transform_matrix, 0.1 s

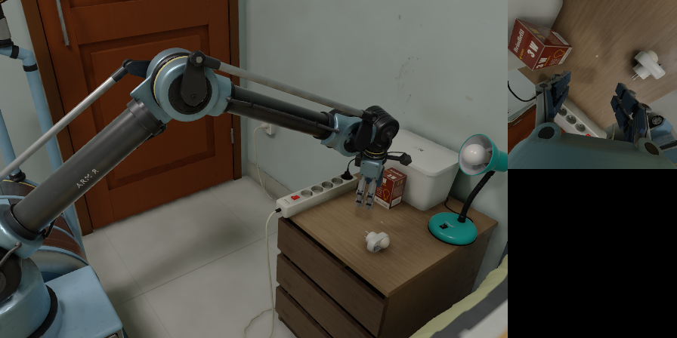R 368 952 114, -14 20 -97, 47 -85 -24, 86. Camera 1052 69 843, -70 49 -52, 57 82 0
matrix: 0.873 0.468 -0.135 0.368 0.487 -0.850 0.201 0.952 -0.021 -0.241 -0.970 0.114; gripper: 0.086

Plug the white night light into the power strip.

matrix: 0.912 0.359 -0.200 0.390 0.387 -0.913 0.130 0.943 -0.136 -0.196 -0.971 0.112; gripper: 0.088
